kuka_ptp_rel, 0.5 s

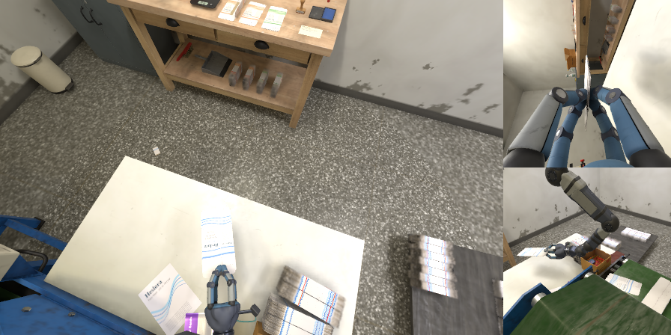R joints -29 -55 102 0 33 -135, 141 78 946, 86 48 -17, -45 56 -70, 0, tips 0 -7 145, 9 1 146, 1 8 145, -8 -1 145. Torso joints 493. Base. Camera 252 22 1636, 33 14 -93, 39 -92 0

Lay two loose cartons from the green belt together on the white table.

PTP_REL {A1 0.01, A2 8.06, A3 -13.48, A4 0.58, A5 -3.45, A6 0.40}
